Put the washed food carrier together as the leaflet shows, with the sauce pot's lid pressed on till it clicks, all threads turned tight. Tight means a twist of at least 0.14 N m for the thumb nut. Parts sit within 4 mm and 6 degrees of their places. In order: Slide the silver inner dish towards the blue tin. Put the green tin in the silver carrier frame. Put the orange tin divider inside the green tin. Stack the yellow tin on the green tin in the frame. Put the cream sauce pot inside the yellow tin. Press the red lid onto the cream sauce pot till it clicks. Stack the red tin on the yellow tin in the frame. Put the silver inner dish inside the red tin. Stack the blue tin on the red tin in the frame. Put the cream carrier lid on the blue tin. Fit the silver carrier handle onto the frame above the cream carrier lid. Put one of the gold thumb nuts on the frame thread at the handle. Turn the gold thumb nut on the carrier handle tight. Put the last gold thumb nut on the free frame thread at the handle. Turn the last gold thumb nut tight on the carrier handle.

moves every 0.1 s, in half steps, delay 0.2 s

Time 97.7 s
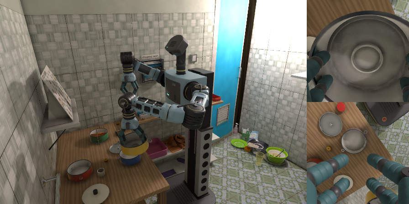C522 R458594522501600500597500476022t519481631i519519631m481519631r481481631e455559597 L463633452500600501599500487096t518569630i519456634m481457634r481567630e534591431

B488501439
B486501431
B485501426
B485502423
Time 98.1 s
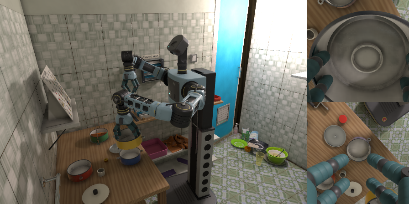C522 R458594539501600500592499461022t519481631i519519631m481519631r481481631e468559615 L452633469500600501596500472096t518569630i519456634m481457634r481567630e518591438

B485502421
B485501423
B485501427
B486501434
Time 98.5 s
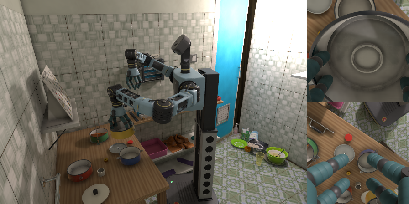C522 R463594562500600500581499441022t519481631i519519631m481519631r481481631e489559634 L441633495501600500587500451096t519569630i519456634m481457634r481567630e498591450

B488501443
B491500453
B494500465
B496500478
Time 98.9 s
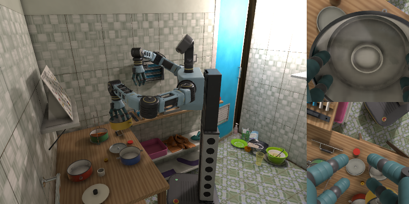C522 R471594580500600499569499428022t519481631i519519631m481519631r481481631e509559646 L437633519501600500576500436096t519569630i519456634m481457634r481567630e486591463

B498500490
B501501491
R504498500 B505502482
B508502467
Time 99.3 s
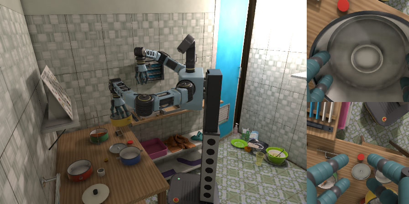C522 R473594586500600499565499424022t519481631i519519631m481519631r481481631e514559648 L436633526501600500573500431096t519569630i519456634m481457634r481567630e482591467

B510502454
B512502443
B514503434
B515503428
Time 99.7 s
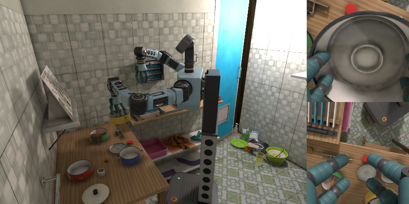C522 R473594593500600500558500419022t519481631i519519631m481519631r481481631e518559652 L431633537501600500567500425096t519569630i519456634m481457634r481567630e472591474

B516504424
B517504422
B517504423
B516503427
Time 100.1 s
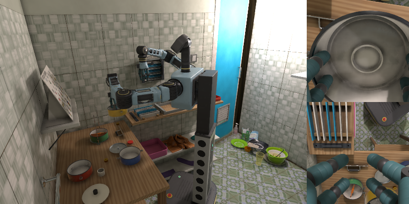C522 R477594616500600500537499407022t519481631i519519631m481519631r481481631e537559663 L423633570501600500547500412096t519569630i519456634m481457634r481567630e446591503

B514503433
B513502440
B511502450
B508502463
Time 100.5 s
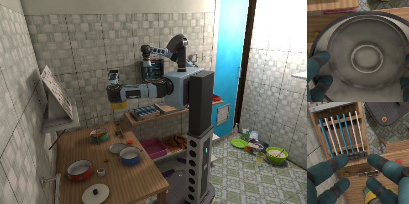C522 R484594635500600499517499402022t519481631i519519631m481519631r481481631e552559668 L422633602501600500528500404096t519569630i519456634m481457634r481567630e431591529

B505502476
B502501489
hold
hold
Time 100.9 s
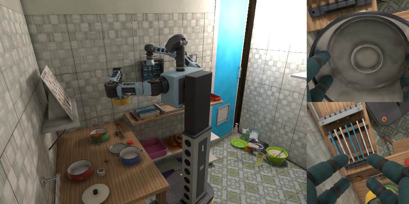C522 R489594643500600499508499400022t519481631i519519631m481519631r481481631e559559669 L424633616501600500518500402096t519569630i519456634m481457634r481567630e427591540

hold
hold
hold
L484494484
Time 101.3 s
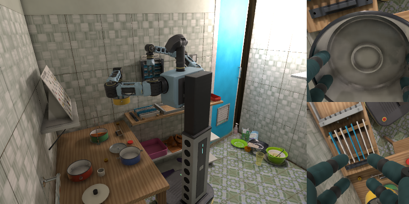C522 R490593642500600500508500400022t519481631i519519631m481519631r481481631e558559669 L425633615501600500518500402096t519569630i519456634m481457634r481567630e427591540

L463488464502500501500
L436482443503500502500
L418480427505500503500
L405478417505498503500
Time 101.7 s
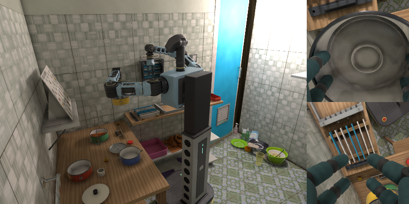C522 R489594643500600499508499400022t519481631i519519631m481519631r481481631e558559669 L421632613501600500518500402096t519569630i519456634m481457634r481567630e427591536

L400478414505498503500
L400478414
L400476414503500502500
L401478412505500503500
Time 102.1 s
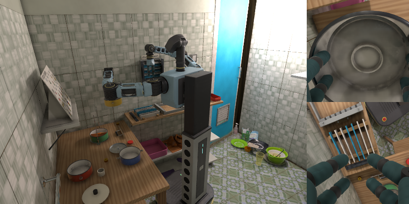C522 R489594642500600499508499400022t519481631i519519631m481519631r481481631e558559669 L408630602500600503519503402096t519569630i519456634m481457634r481567630e427591528

L401482412
L406492416504498505500e508494475
L414508425502498504500e506496483
L438532444502498504500e504502486
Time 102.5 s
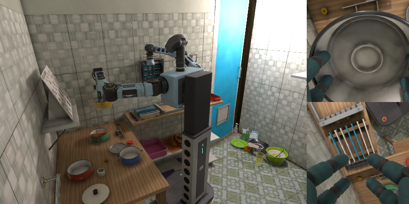C522 R489594642500600499508499400022t519481631i519519631m481519631r481481631e558559669 L389626587499600506519507402096t519569630i519456634m481457634r481567630e429590520

L464548467e503508490
L486554485
L496548495
L503532499
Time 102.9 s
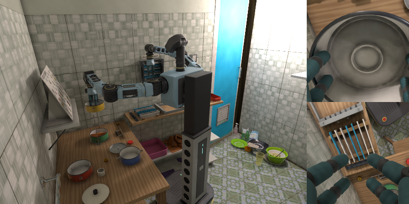C522 R489594642500600500508500400022t519481631i519519631m481519631r481481631e559559669 L379631579498600508519508402096t519569630i519456634m481457634r481567630e430590518

hold
hold
hold
hold
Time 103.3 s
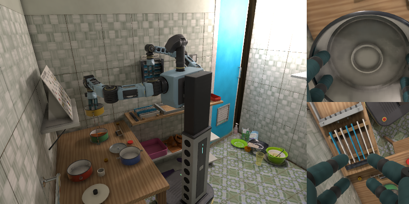C522 R489594642500600499508499400022t519481631i519519631m481519631r481481631e559559670 L378637578497600508519508402096t519569630i519456634m481457634r481567630e430592517

hold
hold
hold
L504494500
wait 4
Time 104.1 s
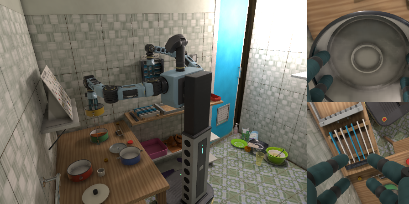C522 R489594642500600499508499400022t519481631i519519631m481519631r481481631e558559669 L378637578497600508519508402096t519569630i519456634m481457634r481567630e430592517

L504498500
L503502499
L503504499
L502508501
L502510501
L503510499
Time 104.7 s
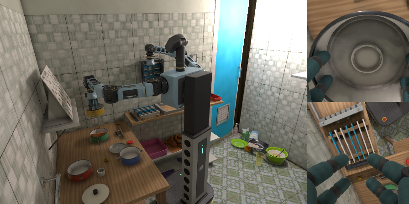C522 R489594642500600499508499400022t519481631i519519631m481519631r481481631e559559669 L378638578497600508519508402096t519569630i519456634m481457634r481567630e430592517

L504510500
L504510500
L504512500
L503512499
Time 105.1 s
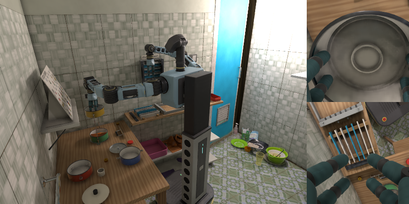C522 R489594642500600499508499400022t519481631i519519631m481519631r481481631e559559669 L378640579497600508519508402096t519569630i519456634m481457634r481567630e430592517

L503510499
L503508499
hold
hold
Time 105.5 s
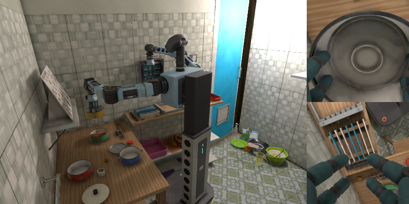C522 R489594642500600499508499400022t519481631i519519631m481519631r481481631e559559669 L378642579497600508519508402096t519569630i519456634m481457634r481567630e430593516

hold
hold
L507516497
L507536497498500499500
L505562496
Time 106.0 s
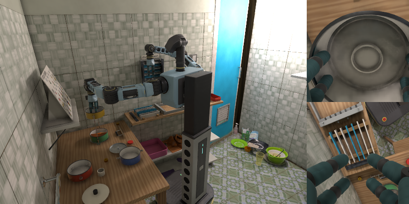C522 R489594642500600499508499400022t519481631i519519631m481519631r481481631e559559669 L378643579497600508519508402096t519569630i519456634m481457634r481567630e430593516

L504578498
L504588498500500500500
L505592499
L505594499
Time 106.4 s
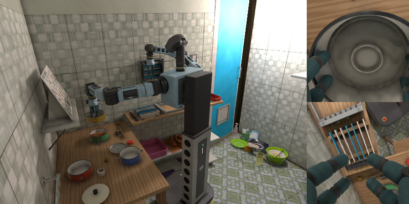C522 R489594642500600499508499400022t519481631i519519631m481519631r481481631e558559669 L378655578498600507520507402096t519569630i519456634m481457634r481567630e430596517

L505594499
L503592499
L503586499e496520523
L503568499e497516521
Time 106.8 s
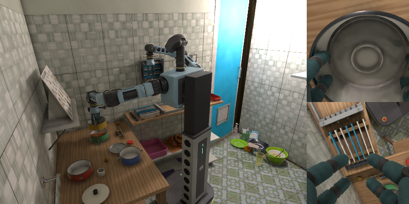C522 R489594642500600499508499400022t519481631i519519631m481519631r481481631e559559669 L378671578498600507519508402096t519569630i519456634m481457634r481567630e430600518

L503544499
L505526499
L505514499
L503506499
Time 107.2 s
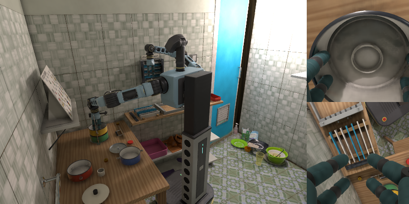C522 R489594642500600500508499400022t519481631i519519631m481519631r481481631e559559669 L378680578498600507519508402096t519569630i519456634m481457634r481567630e430602520

L503502499
hold
hold
Lt500492500i500502497m500502497r500485501
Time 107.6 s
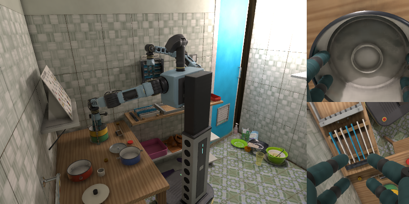C522 R490594642500600499508499400022t519481631i519519631m481519631r481481631e558559670 L378681578497600508519508402096t519569630i519456634m481457634r481567630e430602521

L503498499t500485501
L503498499i500504498m500504498r500485501
L503494499t500486500i500510499m500510499r500487500
L505482496t500488500i500512500m500512500r500487500
L506466494t500488500i500511500r500487500
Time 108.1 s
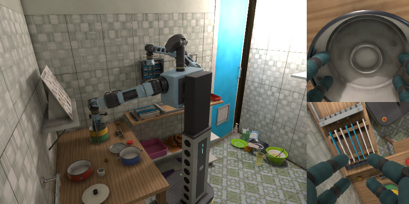C522 R489594642500600499508499400022t519481631i519519631m481519631r481481631e558559669 L378681578498600507519508402080t519555631i519459631m481459631r481554631e430603521

L512444491t500487500i500505500m500505500r500487500
L525426494t500488500i500504500m500503500r500488500
L557420499498498503500t500488500i500502500r500488500
L591424504497494505500t500494499i500512498m500511498r500490499
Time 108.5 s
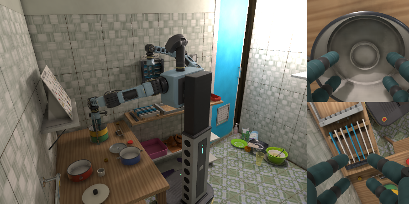C522 R489594642500600499508499400022t519481631i519519631m481519631r481481631e558559670 L379676577498600507519508402054t519540631i519469631m481469631r481539631e431600517

L614436494496492507500t500482496i500529490m500530490r500472492
L618452475495492509500t500495500i500507499m500507499r500493499
L598478442495492509500t500500501i500491502m500491502r500504501
L570500414495492509500t500506502
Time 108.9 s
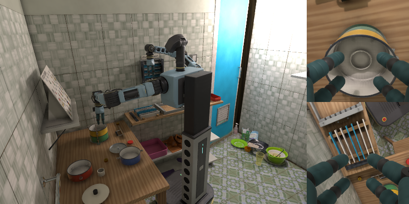C522 R489594642500600499508499400022t519481631i519519631m481519631r481481631e558559670 L392664577494600506522507403022t519524629i519486628m481486628r481520628e434595506

L545518394494492506500r500508502
L529526386494492506500
L521530384494492506500e558472435
L519530383494494506500e560476438
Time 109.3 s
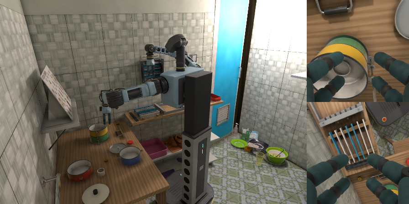C522 R489594642500600499508499400022t519481631i519519631m481519631r481481631e558559669 L402664566489599503525506403039t519528631i519473631m481473631r481528631e440591496

L517530382494494506500e565474443
L517530382496494507500
L517530382496494507500
L516528384494494506500
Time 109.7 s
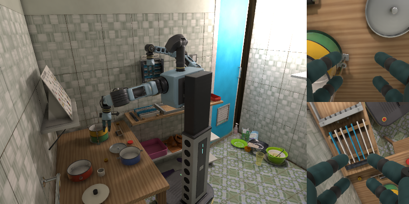C522 R489594642500600499508499400022t519481631i519519631m481519631r481481631e558559669 L405669545485599500529504404041t519529631i519472631m481471631r481529631e453586484

L516528384494494506500
L516530384494492506500
L517530382493492508500e548476478
L517530382495494509500e546480481
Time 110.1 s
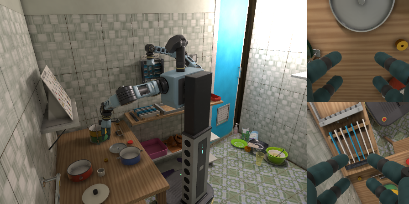C522 R489594642500600499508499400022t519481631i519519631m481519631r481481631e558559669 L406674526481598497532503405041t519529631i519472631m481471631r481529631e462580478

L517528382495494509500e543486484
L517530382494494506500e539486486
L516528384494494506500
L516530384494492506500
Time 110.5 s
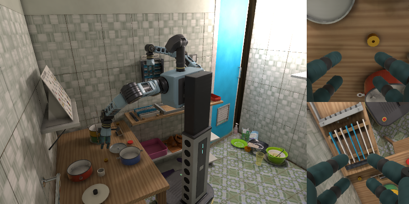C522 R489594642500600499508499400022t519481631i519519631m481519631r481481631e558559669 L408679509478597494535502406041t519529631i519472631m481471631r481529631e468577476

L516528384493492508500
L518528385493494508500
L515524397494494506500e515500495
L514520415495496504500
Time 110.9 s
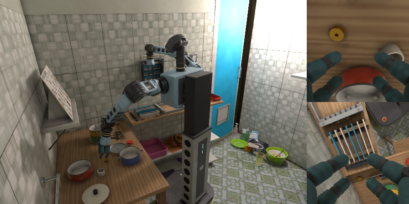C522 R489594642500600499508499400022t519481631i519519631m481519631r481481631e558559669 L410684491475596490539501408041t519529631i519472631m481471631r481529631e473576474

L510512445
hold
hold
hold
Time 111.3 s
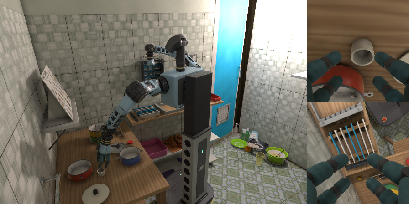C522 R489594642500600499508499400022t519481631i519519631m481519631r481481631e558559669 L412688475472595487541500409041t519529631i519472631m481471631r481529631e474576474

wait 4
L500500500
hold
hold
hold
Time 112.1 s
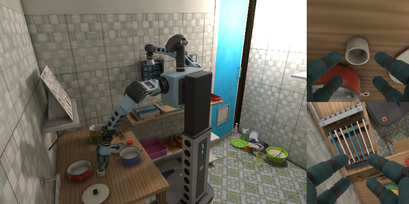C522 R489594642500600499508499400022t519481631i519519631m481519631r481481631e558559669 L412688475472595487541499409041t519529631i519472631m481471631r481529631e474576474

L497520498501500503500
L491540495
L490550494
L491548495
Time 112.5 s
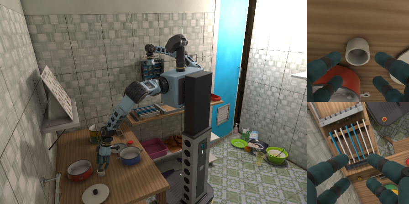C522 R490594642500600499508499400022t519481631i519519631m481519631r481481631e558559669 L411691474472595487541500409041t519529631i519472631m481471631r481529631e473577474

L496542495
L499534497
L501522498
hold
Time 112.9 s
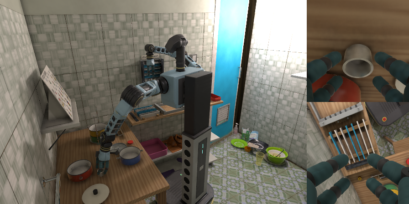C522 R489594642500600499508499400022t519481631i519519631m481519631r481481631e558559669 L409698474472595487541500409041t519529631i519472631m481471631r481529631e468582475

hold
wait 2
Lt500495500i500506500m500505500r500495500
hold
Lt500495500m500506500
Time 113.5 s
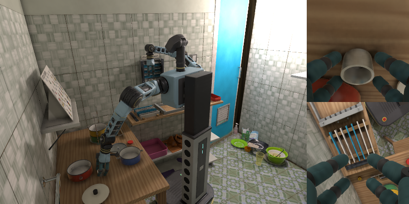C522 R489594642500600499508499400022t519481631i519519631m481519631r481481631e558559669 L409700473471595487541500409041t519529631i519472631m481471631r481529631e466583476

Lt500495500i500506500m500506500r500495500
Lt500495500i500506500m500506500r500495500
Lt500495500i500506500m500506500
Lt500501500i500501500m500501500r500495500
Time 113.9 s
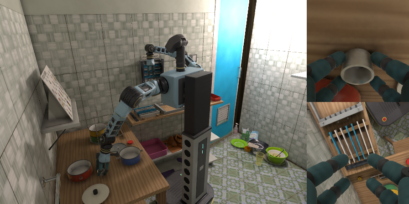C522 R489594642500600499508499400022t519481631i519519631m481519631r481481631e558559669 L409700474471595487541500409029t519523631i519478631m481477631r481524631e466583476

Lt500497499i500505498m500505498r500496499
Lt500494497i500510496m500510496r500492497
Lt500491497i500513495m500513495r500490496
L503492502t500493498i500510497m500509497r500492497
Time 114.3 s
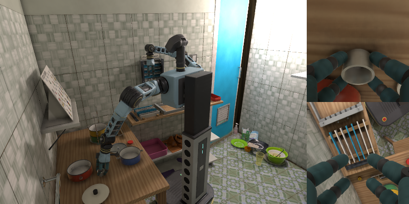C522 R489594642500600499508499400022t519481631i519519631m481519631r481481631e558559669 L409700474472595487541500409025t519521631i519480631m481479631r481521631e466583476

L504480505e515490495
L504464524e524488491
L502452555500502500500
L496446591500506500500
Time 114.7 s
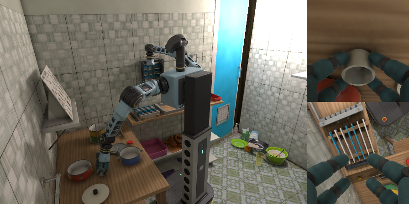C522 R489594642500600499508499400022t519481631i519519631m481519631r481481631e558559669 L409698474472595487541500409024t519521631i519481631m481481631r481520630e468582475

L492448619500508500500
L490452634500508500500t500493498i500511496m500510497r500490497
L491456639502508501500t500492498i500512496m500512497r500488497e483512506
L490458641502508501500t500491497i500513495m500512496r500488496e474516508
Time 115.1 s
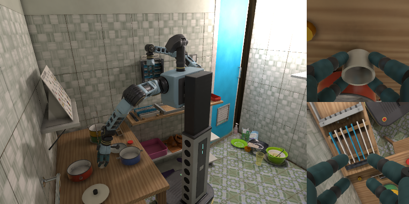C522 R490594642500600500508500400022t519481631i519519631m481519631r481481631e558559669 L409690488471595488539500408024t519521631i519481631m481481631r481520630e470580474

L490458641502508501500i500513496e464524513
L489458643500510500500t499492498
L489458643500510500500t499494499i500511497m500510497r500490497
L489456643500510500500t499495499i500509497m500508498r500493498
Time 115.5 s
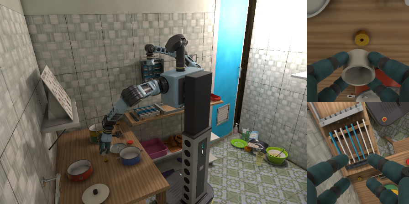C522 R489594642500600500508500400022t519481631i519519631m481519631r481481631e558559669 L407684511471595489535500406022t519519630i519481631m481481631r481520630e465583476

L491456644502508501500
L491456644502508501500
L491458644502508501500r500492498
L490458641500508500500
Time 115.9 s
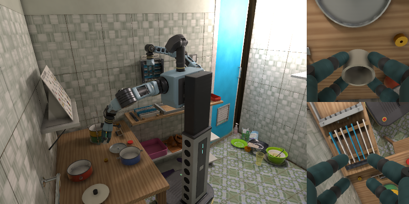C522 R489594642500600500508500400022t519481631i519519631m481519631r481481631e558559669 L405677534470595490530500405022t519520631i519481631m481481631r481520630e454587483

L490458641500508500500
L487456642500510500500
L484458642502510501500
L464464626502510501500
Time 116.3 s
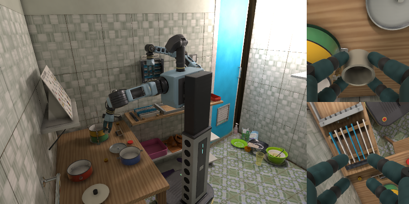C522 R489594642500600500508500400022t519481631i519519631m481519631r481481631e558559669 L403671556470595492526500403022t519520631i519481631m481481631r481520631e442592495

L430474593502510501500e451512585
L403494553502510501500
L389514517502510501500t500493498i500511497m500510497r500490497
L404538496i500512496m500512496r500489496
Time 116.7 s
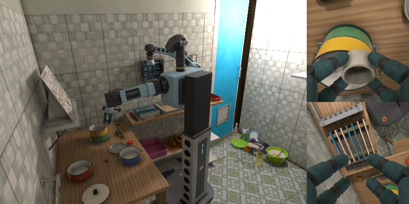C522 R489594642500600500508500400022t519481631i519519631m481519631r481481631e558559669 L398666574470595493521500402022t519520631i519481631m481481631r481520631e434595506

L431558487t500492498i500513496r500488496
L462566489
L484564492
L496548495
